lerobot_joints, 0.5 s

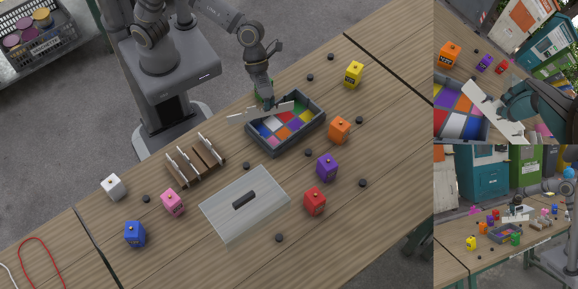R joints -26 12 4 100 -37 46 65, 504 179 158, 0 0 -100, 97 -25 0, 0, tips 13 33 104, 20 45 105, 5 45 105. Torso joints 521. Base. Camera 1204 -217 1285, -50 16 -85, 46 88 -10
{"j1.pos": -26.1, "j2.pos": 12.5, "j3.pos": 3.9, "j4.pos": 99.6, "j5.pos": -37.0, "j6.pos": 46.1, "j7.pos": 65.0, "grip.pos": 0, "thumb_x.pos": 12.7, "thumb_y.pos": 32.7, "thumb_z.pos": 104.4, "index_x.pos": 19.8, "index_y.pos": 45.4, "index_z.pos": 105.3, "middle_x.pos": 5.1, "middle_y.pos": 45.1, "middle_z.pos": 105.2, "t1.pos": 521.5, "forward.pos": 0.0, "left.pos": 0.0, "turn_left.pos": 0.0}

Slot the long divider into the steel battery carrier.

{"j1.pos": -25.2, "j2.pos": 19.1, "j3.pos": 10.2, "j4.pos": 97.3, "j5.pos": -32.5, "j6.pos": 33.0, "j7.pos": 46.1, "grip.pos": 0, "thumb_x.pos": 13.9, "thumb_y.pos": 41.2, "thumb_z.pos": 101.3, "index_x.pos": 19.0, "index_y.pos": 41.4, "index_z.pos": 103.3, "middle_x.pos": 4.8, "middle_y.pos": 40.6, "middle_z.pos": 103.0, "t1.pos": 521.5, "forward.pos": 0.0, "left.pos": 0.0, "turn_left.pos": 0.0}
